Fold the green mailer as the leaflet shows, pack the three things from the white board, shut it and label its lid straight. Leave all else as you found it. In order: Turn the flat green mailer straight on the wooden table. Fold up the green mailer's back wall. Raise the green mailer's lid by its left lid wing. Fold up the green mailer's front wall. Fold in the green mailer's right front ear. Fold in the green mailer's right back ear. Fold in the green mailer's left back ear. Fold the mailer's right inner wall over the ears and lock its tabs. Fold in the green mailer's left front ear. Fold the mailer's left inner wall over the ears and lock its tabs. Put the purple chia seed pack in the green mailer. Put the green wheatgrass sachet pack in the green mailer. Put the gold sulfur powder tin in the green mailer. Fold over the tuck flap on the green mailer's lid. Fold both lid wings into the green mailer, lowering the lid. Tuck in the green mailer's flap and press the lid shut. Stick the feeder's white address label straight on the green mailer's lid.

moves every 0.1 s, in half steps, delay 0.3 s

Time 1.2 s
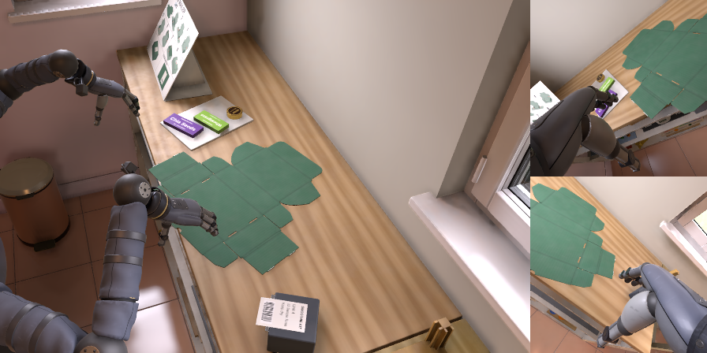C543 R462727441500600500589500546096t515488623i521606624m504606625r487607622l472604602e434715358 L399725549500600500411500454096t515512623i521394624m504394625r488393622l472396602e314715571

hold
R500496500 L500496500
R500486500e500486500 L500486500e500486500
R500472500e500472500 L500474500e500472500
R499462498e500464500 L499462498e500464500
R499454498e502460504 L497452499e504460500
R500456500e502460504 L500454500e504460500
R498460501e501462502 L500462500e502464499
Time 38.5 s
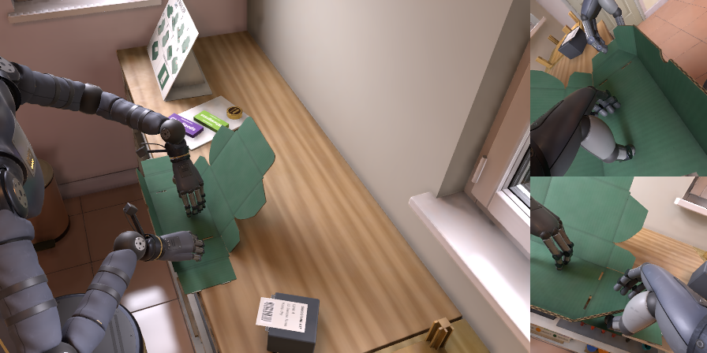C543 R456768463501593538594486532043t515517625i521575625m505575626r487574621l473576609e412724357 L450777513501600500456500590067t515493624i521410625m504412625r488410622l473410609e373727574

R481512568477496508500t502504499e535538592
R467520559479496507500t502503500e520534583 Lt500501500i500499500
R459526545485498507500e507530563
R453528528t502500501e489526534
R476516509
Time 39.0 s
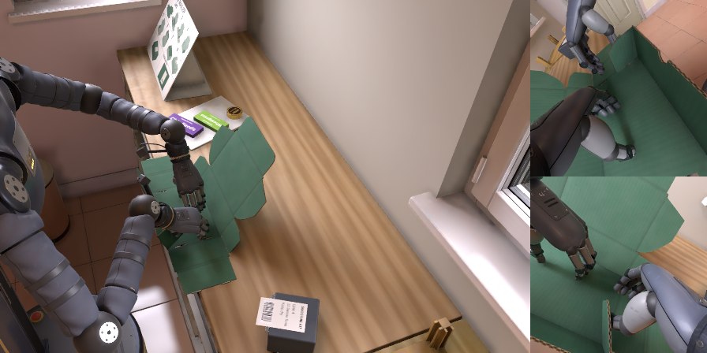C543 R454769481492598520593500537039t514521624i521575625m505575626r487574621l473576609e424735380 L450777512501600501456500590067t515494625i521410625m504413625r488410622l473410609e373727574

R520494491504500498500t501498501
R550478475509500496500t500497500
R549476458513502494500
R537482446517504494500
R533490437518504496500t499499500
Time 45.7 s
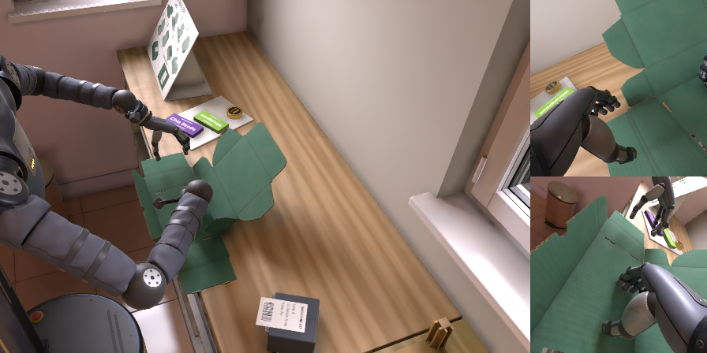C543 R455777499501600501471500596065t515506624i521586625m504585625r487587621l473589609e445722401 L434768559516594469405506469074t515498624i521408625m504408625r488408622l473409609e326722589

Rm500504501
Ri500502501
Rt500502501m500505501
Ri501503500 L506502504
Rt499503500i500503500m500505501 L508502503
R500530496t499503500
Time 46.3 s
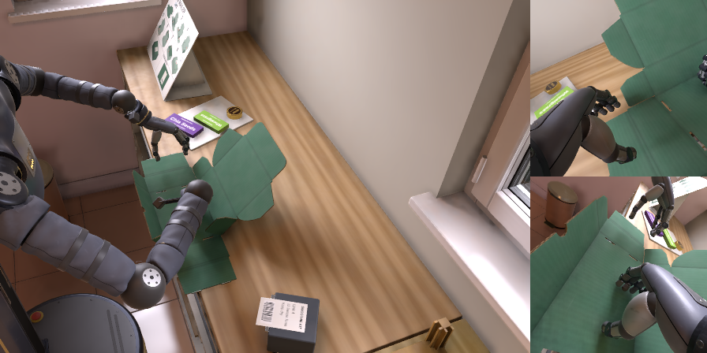C543 R455777499500600501471499596065t515506624i521585625m504585625r487587621l473589609e445722401 L434768559516594470405506469074t515498624i521408625m504408625r488408622l473409609e326722589

Ri500503500 L505504502
Rm499504501
Ri500503500
L519506509497500503500
Ri500504500 L554518522494496507500
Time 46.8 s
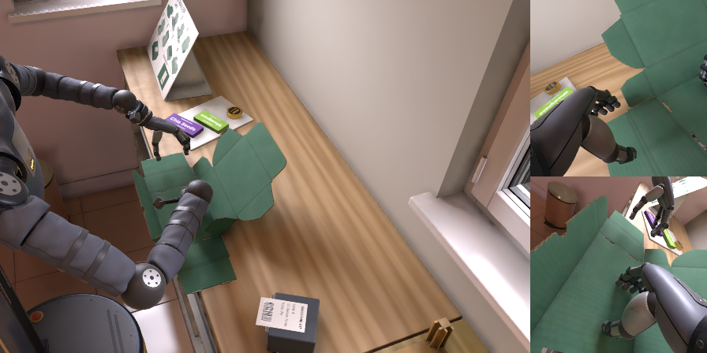C543 R455777499500600501471499596065t515506624i521586625m504587625r487587621l473589609e445722401 L435768559516594470405506469074t515498624i521408625m504408625r488408622l473409609e326722589

L571524525492494510500
L560522512492494510500
Rt499504501 L545516488494494507500
L536512457497496503500
Rm499504502 L521502444
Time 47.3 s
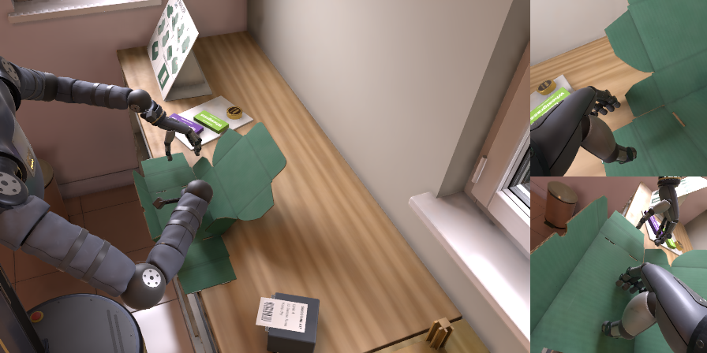C543 R455777499500600501471499596065t515506624i521586625m504587625r487587621l473589609e445722401 L445771562512593465406499466074t515498624i521408625m504408625r488408622l473409609e335726587

L497484460
L472470473
Rt499503500i500498500m500501501 L461466472504500500500
Rt500507500i500494500m500499500 L464470459507500501500i501501500
Rt500512499i500491500m500498500 L479482444512500501500
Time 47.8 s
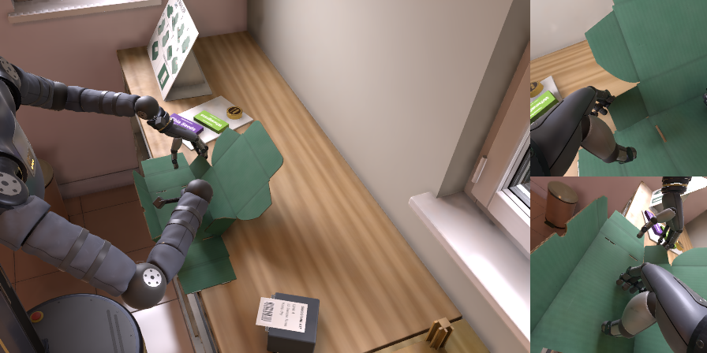C543 R455777499501600500471500596067t515506625i521589625m504586625r487587621l473589609e445722401 L448770552511593464407497464075t515498624i520408625m504408625r488408622l473409609e343731582

Rt500514499m500498500 L494494433514500502500e526522479
Rt500513500 L506504427517500503500i501502501e542530468
Rt500510500i500494500m500499500 L517516431517500503500e551534457
Rt500507500i500495500m500500501 L528528437514500502500i502501501
Rt500504500i500497500 L539538449512500503500i502501500
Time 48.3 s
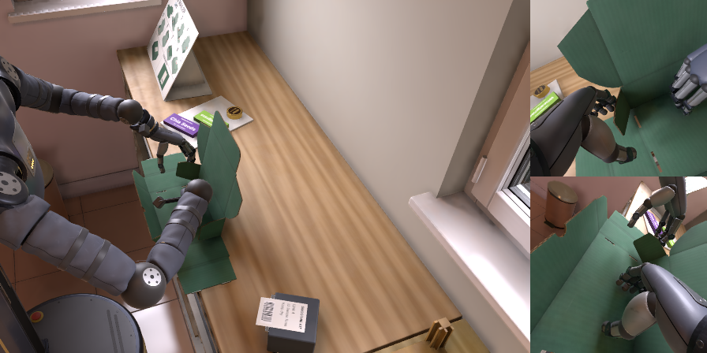C543 R455777500501600501471500596065t515507624i521588625m504585625r487587621l473589609e445722401 L441765539511596474407500462075t515498624i520408625m504408625r488408622l473409609e342733581

Rt500502500m500501500 L546544466
Ri500498500 L531530486i501499500
Rt500500501m500501501 L497494508
L471470528495500498500i500498500
L466468546488500499500
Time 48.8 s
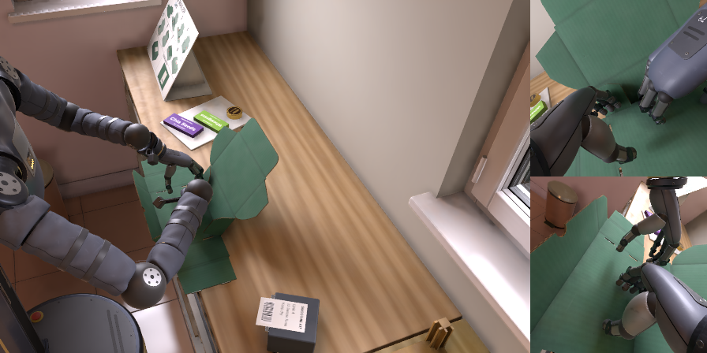C543 R455777500501600500471500596063t515509624i521588625m504585624r487587621l473589609e445722401 L449773526509598484407502462074t515498624i522410626m504408625r488408622l473409609e355741569

Rt500499500 L473474556487502500500i499499499
Ri500499501 L483478560487504500500
L486480552493510499500i499500500
L484476538506520495500
L479470523515526493500
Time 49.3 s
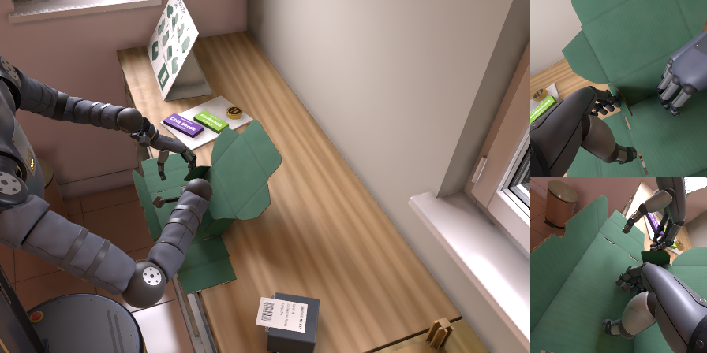C543 R455777500501600500471500596063t515508624i521587625m504585625r487587621l473589609e445722401 L441765537510596475407500463075t515498624i522408625m504408625r488408622l473409609e344735579

L478464510518530492500e477454537
L482470504515524493500
L492488501508512499500
hold
L504502500
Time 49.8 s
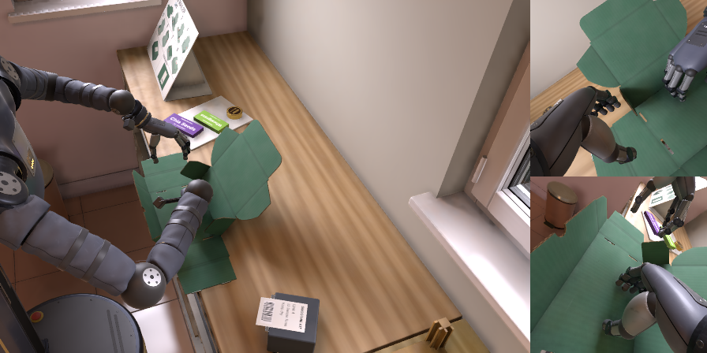C543 R455777500500600501471499596062t515509624i521587626m504585625r487587621l473589609e445722401 L436757543512598483402509484075t515498624i521408626m504408625r488408622l473409609e338725587

hold
L510498498502512499500t500492500i500507500m500508500r500507500l499508501
L524492491506534499500t500487500i500511500m500512500r500512500l499512501
L534486489510552498500t500488500i500511500m500512500r500512500
L534486487512560497500t500489500i500511500m500512500r500512500l500504498
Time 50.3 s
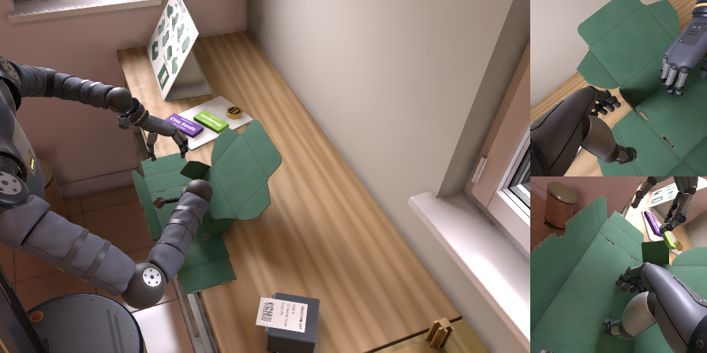C543 R455777500500600501471499596062t515509624i521587626m504585625r487587621l473589609e445722401 L435756543511598485401510491071t515496624i521410626m504410625r488409622l473412609e337723589

L532490488513560499500t500490500i500512500m500512500r500512500l500506499
L530492489513558499500t500491500i500508500m500507500r500505500l500503500
L526494490512558497500t500498500i500506500m500505500r500505500l500505500
L522496490512560497500t500497500r500503500l500504500
L520498491512560497500t500499500i500503500m500501500
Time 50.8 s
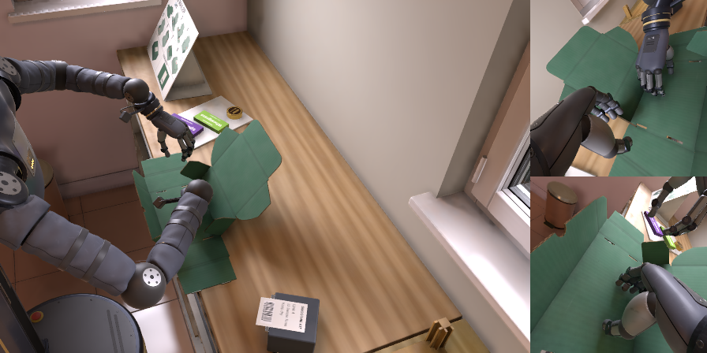C543 R455777500500600501471499596062t515509624i521587626m504585625r487587621l473589609e445722401 L443752539506599492410509543034t515478624i521429626m504429625r488428622l472425609e349717591

L517500494513560499500t500492499i500505499m500502500
L514502496513560499500t500499500i500501500m499500500
L511502495512560497500t500499500i500499500m500501500
L507510497510550498500t500502500
L504526500506528499500
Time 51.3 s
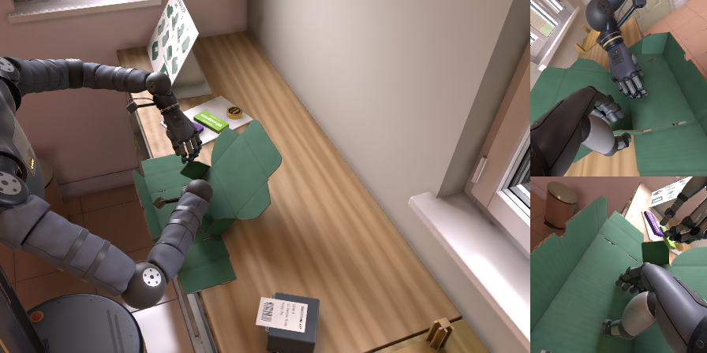C543 R455777500500600501471499596062t515509624i521587626m504585625r487587621l473589609e445722401 L447751537506600500448504585025t515473624i521434625m504432625r488431622l472429609e362715589

L503544503503510501500
L503562503
L504564500500500500500
L504556500
L503538501
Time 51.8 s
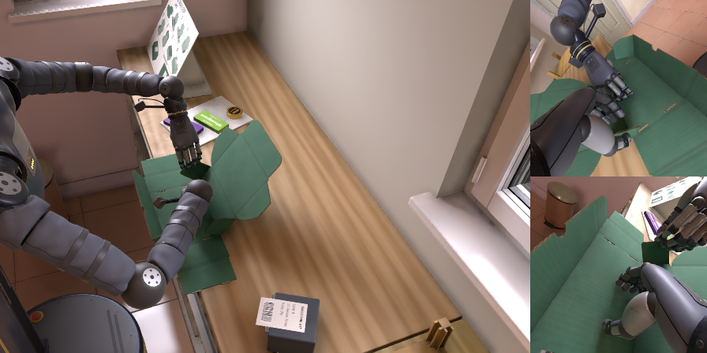C543 R455777500500600501471499596062t515509624i521587626m504585625r487587621l473589609e445722401 L447757537508600503471499596028t515475624i521432626m504432625r488431622l472429609e367716586

L503518501
hold
hold
L503504503t500498500i500504500m500503500r500504500l500504500
Lt500496500i500505500m500505500r500505500l500505500
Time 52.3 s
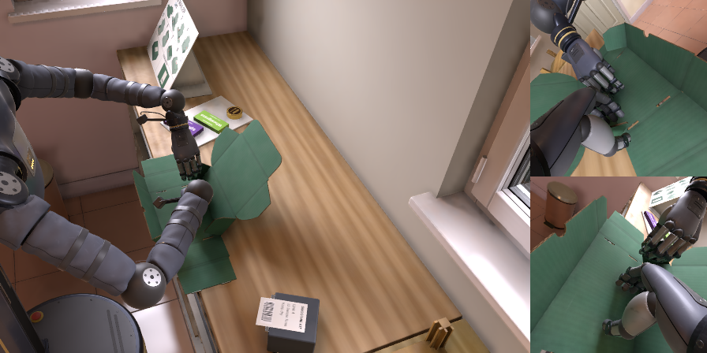C543 R455777500500600501471499596062t515509624i521587626m504585625r487587621l473589609e445722401 L447768537508600503471499596028t515475624i521432626m504432625r488431622l472429609e365720584

Li500506500r500505500l500505500
Lt500496500i500506500m500505500r500505500l500506500
Lt500497500i500506500m500505500r500505500l500506500
Lt500497500i500506500m500505500r500505500l500506500
Lt500497500i500506500m500505500r500505500l500506500
L504504500500502500500t499496500i500506500m500505500r500505500l500506500
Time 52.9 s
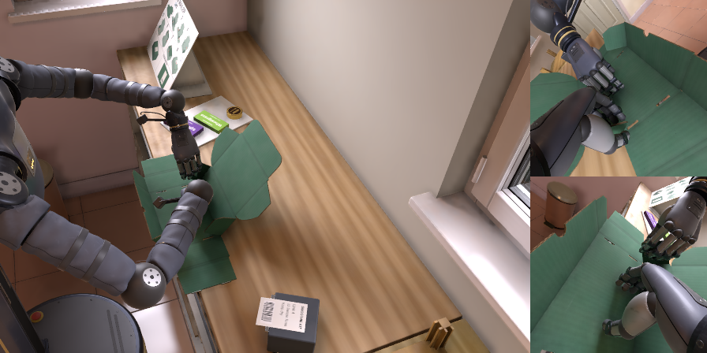C543 R455777500500600501471499596062t515509624i521587626m504585625r487587621l473589609e445722401 L447768537508600503470499596016t515470624i521439626m504438625r488438622l472436610e365720584

Lt499496500i500506499m500505500r500506500l501506500
L503504501t500496500m500505500r500506500
L503504501t500496500i500502500m500504500
L503506501499496498500t500497499i500501499m500500499r500505500l500504500
L499512492501484493500t501490497i499506498m500501499r500505500
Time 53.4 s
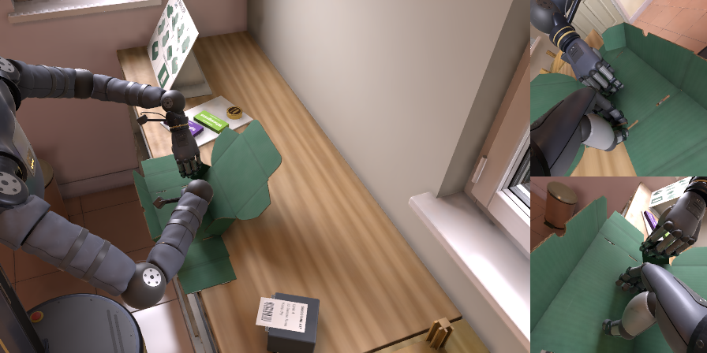C543 R455777500500600501471499596062t515509624i521587626m504585625r487587621l473589609e445722401 L447768537508600503471499596002t515465624i521449625m504447625r488447622l473446610e365720584

L495518485501472488500t502483494i499509496m500503498r501503498
L494524481500468487500t503481493i499509496m500504498r501505497l501502499
L494526483500466487500t503480492i499509496m500504498l501503499
L497530484498464486500r501503498l500503499
L499532487496464486500m500503499r501504498
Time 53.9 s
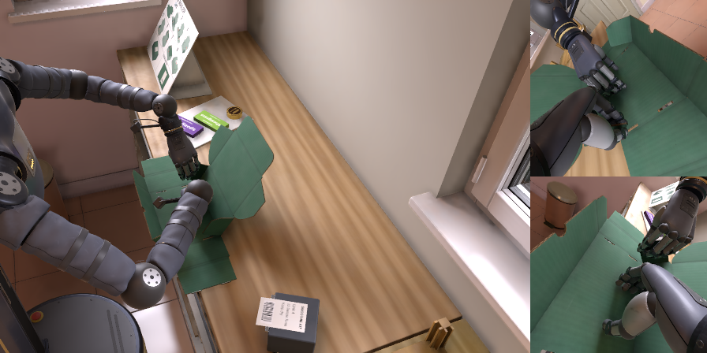C543 R455777500500600501471499596062t515509624i521587626m504585625r487587621l473589609e445722401 L446770535515599505458501591000t514464624i520451625m504449624r487449622l472449610e361722585

L500532491496464486500t504481493
L503532492496466486500r500503499l499505498
L502532499497478493500
L502528505497490499500
L501526508
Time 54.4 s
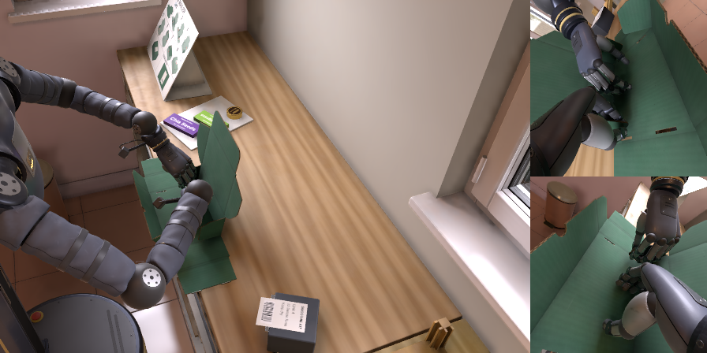C543 R455777500500600501471499596062t515509624i521588626m504585625r487587621l473589609e445722401 L446775529529595511432512573000t514463624i520451625m504449624r487449622l473448610e349731581

L501528508
L502528510497496503500
L502528510t504481493i500510496l500504499
hold
hold
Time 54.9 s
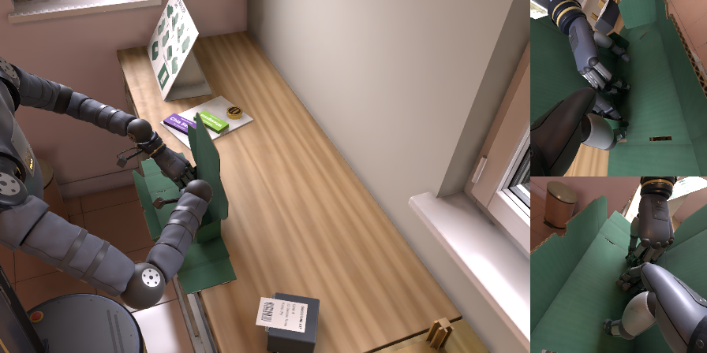C543 R455777500501600501471499596062t515509624i521588626m504585625r487587621l473589609e445722401 L446776528531594512430513570000t513463624i520450625m504449624r487449622l473448610e348732580

R499516492t500498501i500499500m500501500 L502530510
R496500491t500497501i500500499m500502500r500501500 L502532510
R495474494499508503500t501495500i500501500m500503500r500502500
R496444495501518502500r500502500 L502534510
R499418492503528503500t500498500
R499404489504536505500
R502416486504542505500
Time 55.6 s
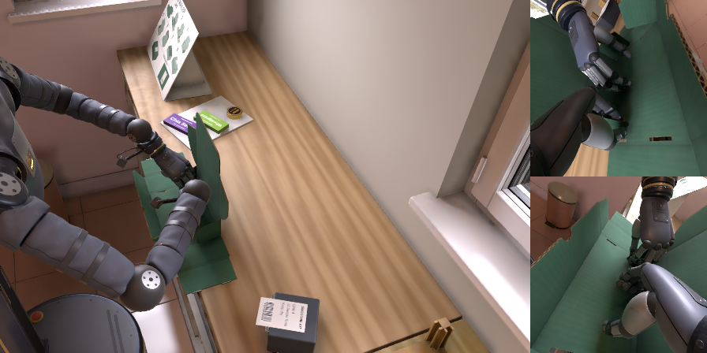C543 R454774498500600500474500596066t515506625i521588625m504587625r487588621l473589609e445722399 L446776528530594512430513570000t513463624i520450625m504449624r487449622l473448610e348733580

R504440480507544506500
R506468471510550507500
R513484461514554507500
R520492451514556507500
R523494445514556507500
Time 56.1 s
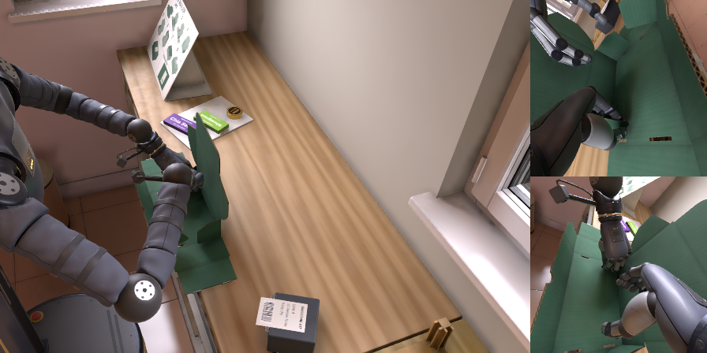C543 R453752494498600506508494600070t515504625i521589626m504589625r487589621l473589609e445716389 L446776528530594512430513570000t513463624i520450625m504449624r487449622l473448610e348732580

R524496441515556509500
R522500437516556506500
R515504436514552502500
R509510437514548498500
R495522432514542487500
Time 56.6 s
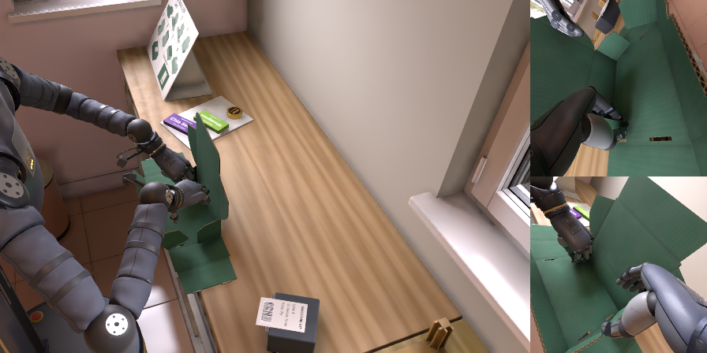C543 R456748480499598521557483580070t515504625i521589626m504589625r487589621l473589609e434717371 L446776528530594512430513570000t513463624i520450625m504449624r487449622l473448610e348732580

R480532423511534480500e423480432
R471542421510530478500e420476435
R468550425512530477500e420482449
R469554437510528474500
R472558449508524470500
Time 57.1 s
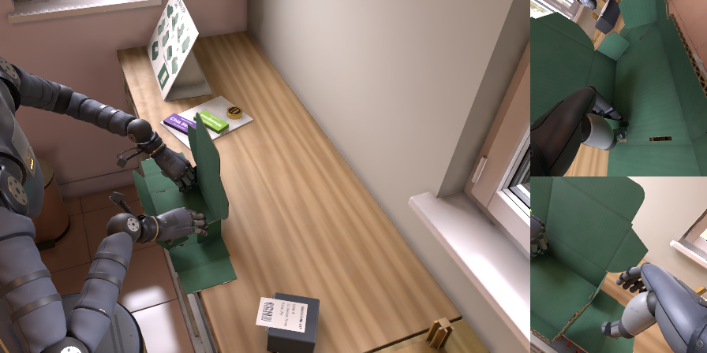C543 R456751460518593532583468546070t515504625i521589626m504589625r487589621l473589609e416715353 L446776528530594512430513570000t513463624i520450625m504449624r487449622l473448610e348732580

R479562459508518465500
R482568466505510458500e437540507
R483574473504506452500e458546519
R485580476506504447500e461562535
R487584482508504446500e461576551
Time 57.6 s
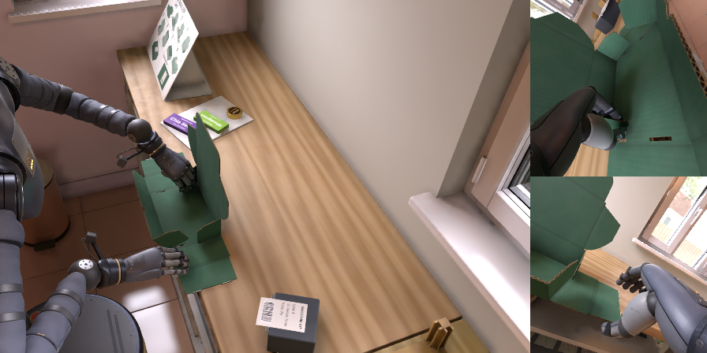C543 R448767441553578533576439521070t515504625i521589626m504589625r487589621l473589609e392718346 L446776528530594512430513570000t513463624i520450625m504449624r487449622l473448610e348733580

R492584488507502448500
R502580495508502450500
R526572508509500461500
R549560520507500473500
R558538522504500485500
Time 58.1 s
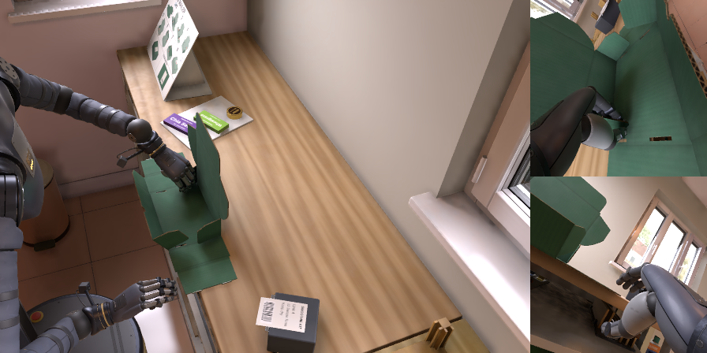C543 R445785435583545535543411514070t515504625i521589626m504589625r487589621l473589609e384734356 L446776528530594512430513570000t513463624i520450625m504449624r487449622l473448610e348733580

R553516520502500495500
R534486511503500503500
R513460505507500510500
R503442507512500521500
R500432513516498530500
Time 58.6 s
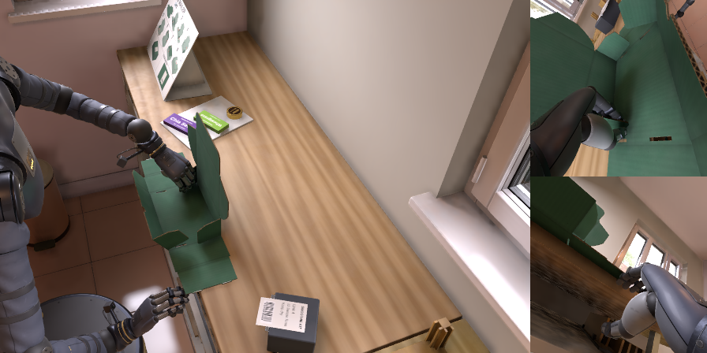C543 R456796440591520537519402506070t515504625i521589626m504589625r487589621l473589609e389748375 L446776528530594512430513570000t513463624i520450625m504449624r487449622l473448610e348733580

R495428522517496536500
R491430528517494538500
R488436532516492539500e488462459
R484440532515490537500i501502499e489466466
R476444533513488534500
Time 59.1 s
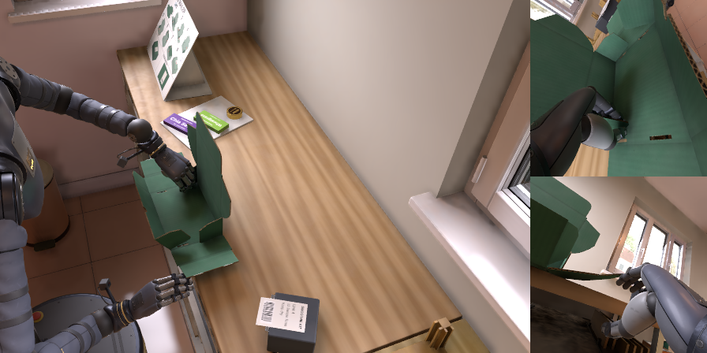C543 R454779443582537543543410494069t515504625i521588626m504589625r487589621l473589609e387737360 L447776528531594512430514570000t513463623i520450625m504449624r487449622l473448610e348733580

R469450534510486533500i501503500
R471464537510486533500
R473478543511488528500
R475492555508490523500
R480502566506492517500i501499500
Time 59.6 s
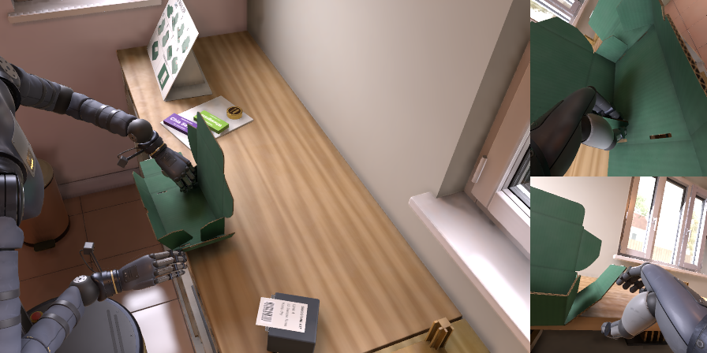C543 R447765451563555555570429491070t515504625i521589625m504589625r487589621l473589609e386730353 L447776528531594512430514570000t513462623i519450625m504449624r487449622l473449610e348732580

R491506557504494509500i501498500
R503504540502496505500
R515498528i500498500
R527492525496500502500i500498500
R535488524496500500500e528512518
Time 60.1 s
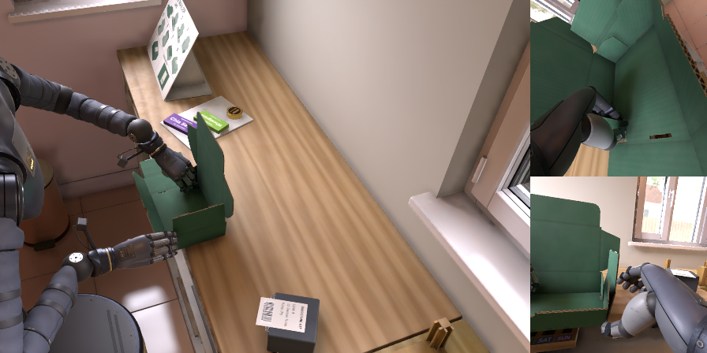C543 R440763465547561564583444492071t515504625i521591625m504589625r487589621l473589609e385736359 L447776528531594512430514570000t513462623i519450625m504449624r487449622l473449610e348732580

R537486523496500500500
R525490517
hold
hold
Rt502501500
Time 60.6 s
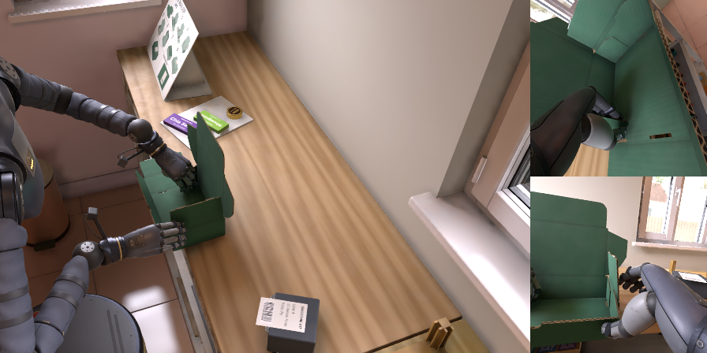C543 R447759471547562563583445494070t514504624i521589625m504589625r487589621l473589609e390740364 L447776529531594512430514570000t513462623i519450625m504449624r487449622l473449610e348732580

R509502505500498500500t502499500i500502500m500502500r500502500l500501500
R523502507500494500500i500503500
R538502511497492499500l500502500
R532502512492494497500t501501500i501502500l500503499
R518500510487496491500
R505498511480500485500
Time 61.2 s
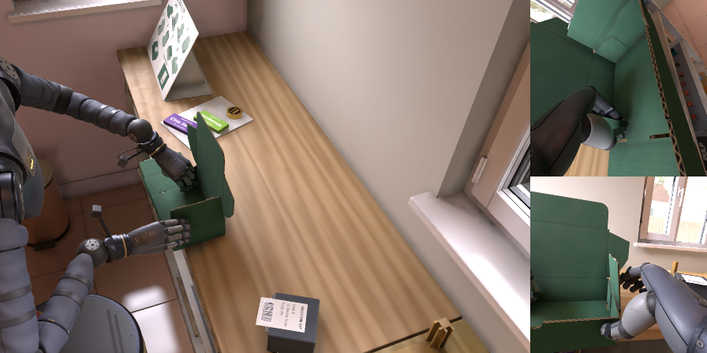C543 R449759472545562564583444496074t516502624i521591625m504591625r487591621l473591609e393739364 L447776529531594512430514570000t513462623i519450625m504449624r487449622l473449610e348732580

R498496514474502481500i500501500
R496494515469502481500t498502500 L496534506
R496496515469502481500t498503500e510514522
R497498517470500483500i501499500
R497500517469498485500t498503500
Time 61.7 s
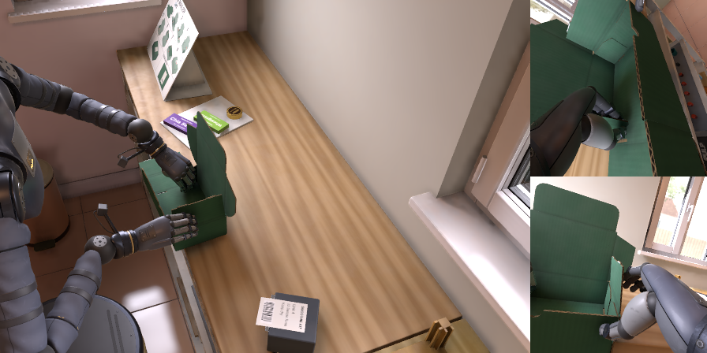C543 R452758473551566555577436506075t517501624i521592625m504591625r487591621l473593608e395741366 L447776529531594512430514570000t513462623i519450625m504449624r487449622l473449610e348732580

R499500516472494491500
R501502517476488500500
R505504515480480509500i502499501
R507506516481476515500
R509508516480476520500t499502501
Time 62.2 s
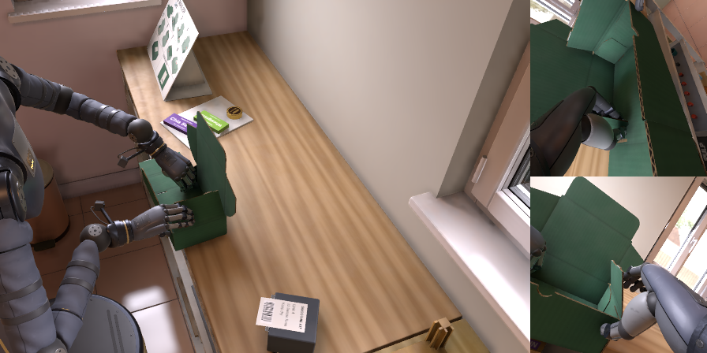C543 R450757476560572535567431528074t515502624i520592625m504591625r487591621l473593608e399743372 L447776529531594512430514570000t513462623i519450625m504449624r487449622l473449610e348733580

R511512515481478522500i502500500
R513514514480484524500
R514516516478488528500t500503500
R513514514477490530500t501503500i500501500m500499500r500495500l500495502e564476524
R511510510475490531500t502507500i499498500m500498500
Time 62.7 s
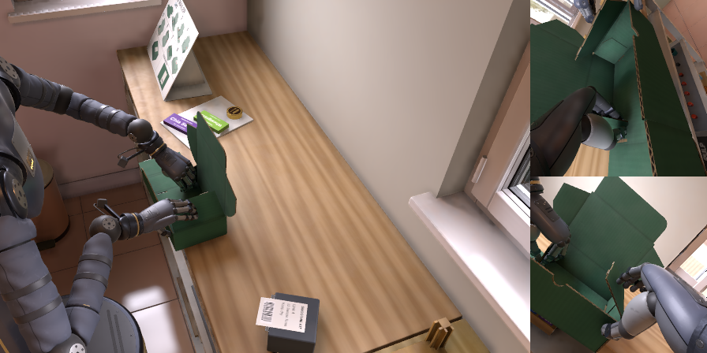C543 R451759479542585531568448552074t514502625i521591626m504591625r487591621l473593608e413737371 L447776529531594512430514570000t513462623i519450625m504449624r487449622l473449610e348733580

R507496506470488536500
R503484503465484538500t501508500i499497500m500497500r500498500l500498500
R503484501467478535500t500505500r500498500l500497500
R504490500473470528500t500502500m501496500r500497500l500497500
R510496498484458514500t500497500i501500500m500501500r500506500l499504499
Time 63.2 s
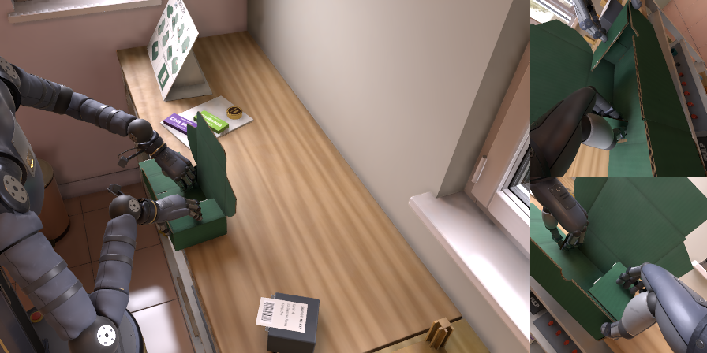C543 R451760480516598514572478566071t515505624i521590626m503591625r487587621l473589609e426732377 L447776529531594512430514570000t513462623i519450625m504449624r487449622l473449610e348733580

R515500493494448505500t499493500i501502500m500503501l499507498
R519502489499444503500i501503500
R522504490501442502500
R524504494503442501500t500499500i500501500m500502500
R524504496504444500500
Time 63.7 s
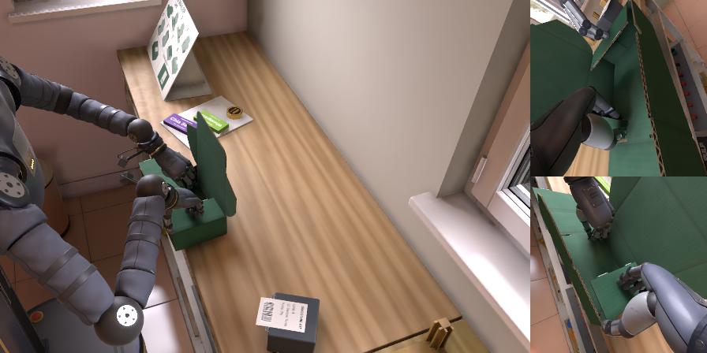C543 R452757478498600495547506588069t515506625i521590626m504589625r487590621l472590609e437722380 L447776529531594512430514570000t513462623i519450625m504449624r487449622l473449610e348733580

R525508497512446501500i500499500m500502500
R526512499520448504500m500502500
R524514500525452506500
R521518502529456506500m500502500
R514524502540468510500
